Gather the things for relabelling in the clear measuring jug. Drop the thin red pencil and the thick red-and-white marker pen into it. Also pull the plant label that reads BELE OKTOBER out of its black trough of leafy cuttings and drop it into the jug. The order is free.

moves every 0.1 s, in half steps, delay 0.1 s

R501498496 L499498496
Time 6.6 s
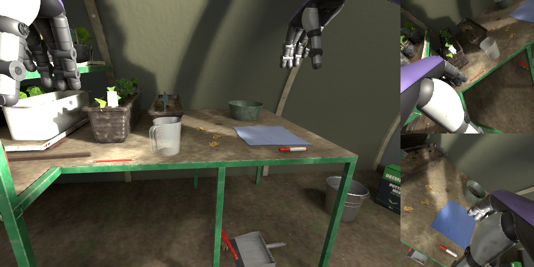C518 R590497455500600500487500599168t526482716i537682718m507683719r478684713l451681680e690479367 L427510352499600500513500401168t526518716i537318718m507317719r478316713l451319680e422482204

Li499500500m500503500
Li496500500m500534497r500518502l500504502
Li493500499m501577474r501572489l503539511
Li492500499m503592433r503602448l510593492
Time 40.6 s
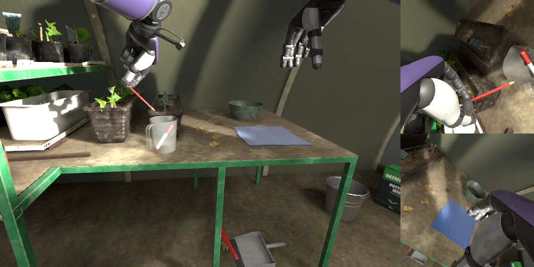C518 R590497455500600500487500599168t526482716i537682718m507683719r478684713l451681680e690479367 L433524469439579496498493400000t529428695i532405697m512421609r482425598l461426589e435446325

L575552521495510528500e599534569
L554562509497508520500e585542549
L535564503498506512500e570540532
L519558500501506504500e554536522
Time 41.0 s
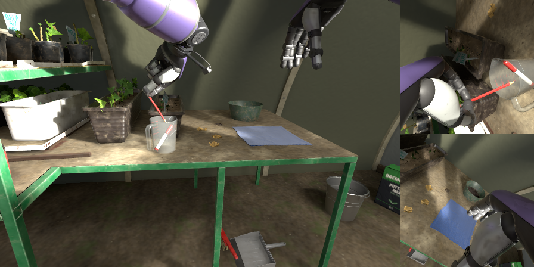C518 R590497455500600500487500599168t526482716i537682718m507683719r478684713l451681680e690479367 L447535474425566495495487401000t529428695i532405697m512421609r482425598l461426589e449452334

L509546499e543530516
L504526495e533522515
L502508494503502499500
hold
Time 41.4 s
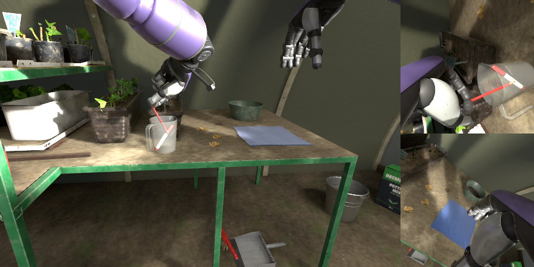C518 R590497455500600500487500599168t526482716i537682718m507683719r478684713l451681680e690479367 L448544474424565496494487401000t529428695i532405697m512421609r482425598l461426589e451455334

hold
Lt501494498i501505498
L503496499t500498499i500502499
L503494499t500501500i500499500
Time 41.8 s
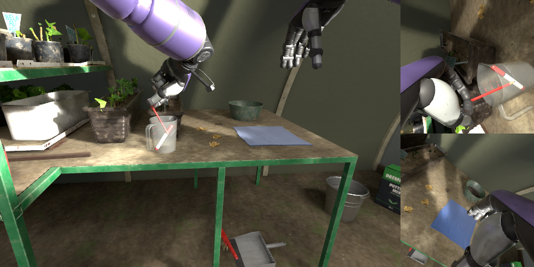C518 R590497455500600500487500599168t526482716i537682718m507683719r478684713l451681680e690479367 L448544474424565497493488401000t529428695i532405698m512421609r482425598l461426589e451455334

L501492496t500502500i500498500
Lt500504500i499496500
L501496498t500509500i499492500m500502505r500501503l501502503
L501496498t500518502i498484500m500501508r500502507l501502505
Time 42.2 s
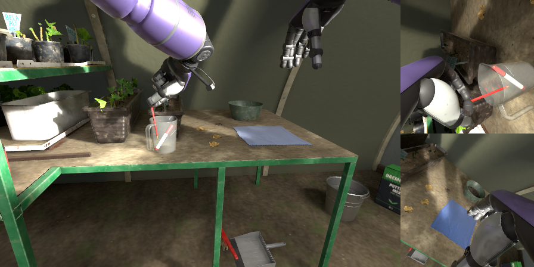C518 R590497455500600500487500599168t526482716i537682718m507683719r478684713l451681680e690479367 L448543474424565497493488401000t529431695i531402698m512421610r482425598l461427589e450455334

L501490498t500516502m500503513r501505508l501504510
L501478496t500510500m499502513r500502510l501502505
L501464492m499500510r500501508l501500503
L502448482m500500504r500499506l501500503
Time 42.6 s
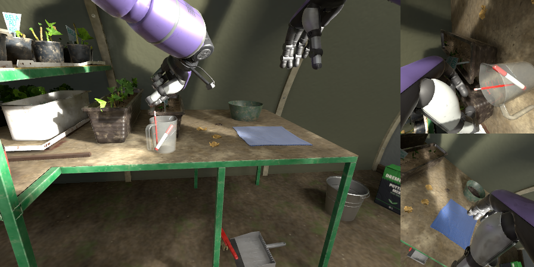C518 R590497455500600500487500599168t526482716i537682718m507683719r478684713l451681680e689479367 L448540474424565498493488401016t529449696i529387698m511425625r483430609l462430598e449453333

L502438469m500499503r500500504
L502440456r500500503l500500503e489480501
L501448446l500500503e486480497
L504458444
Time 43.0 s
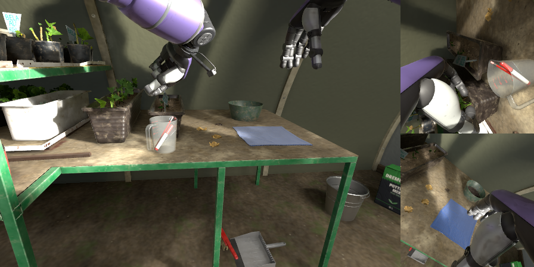C518 R590497455500600500487500599168t526482716i537682718m507683719r478684713l451681680e689479367 L449527467424565500491490401018t529449696i529386698m511424629r483429615l462430601e439448327

L504464449l501501502
L503470453
L503474461l501501501
L500486475
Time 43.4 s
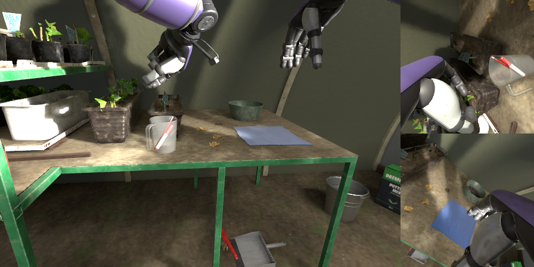C518 R590497455500600500487500599168t526482716i537682718m507683719r478684713l451681680e689479367 L451520456424566500491490401018t529449696i529386698m511424629r483429615l462431604e432446322

hold
hold
hold
hold
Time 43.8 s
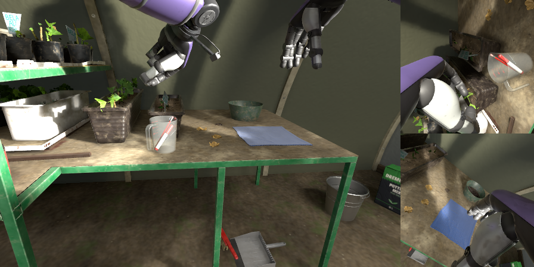C518 R590497455500600500487500599168t526482716i537682718m507683719r478684713l451681680e690479367 L450519454424565498493488401018t529449696i529386698m511424629r483429615l463432604e433446323

L501496496
hold
hold
hold
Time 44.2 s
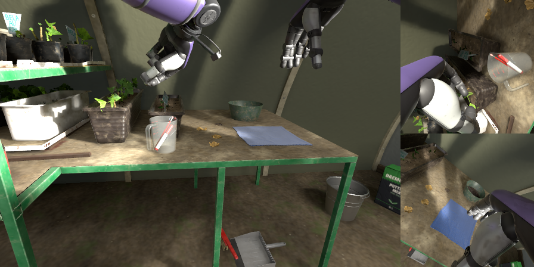C518 R590497455500600500487500599168t526482716i537682718m507683719r478684713l451681680e690479367 L451519454424565497493488401018t529449696i529386698m511424629r483429615l463432604e433446323

hold
hold
hold
hold
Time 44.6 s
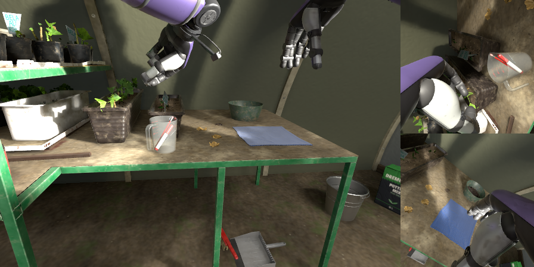C518 R590497455500600500487500599168t526482716i537682718m507683719r478684713l451681680e689479367 L451519454424565497493488401018t529449696i529386698m511424629r483429615l463432604e433446323

hold
hold
hold
hold
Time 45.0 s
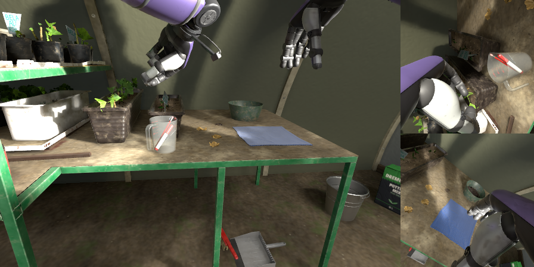C518 R590497455500600500487500599168t526482716i537682718m507683719r478684713l451681680e689479367 L451519454424565497493488401018t529449696i529386698m511424629r483429615l463432604e433446323

done
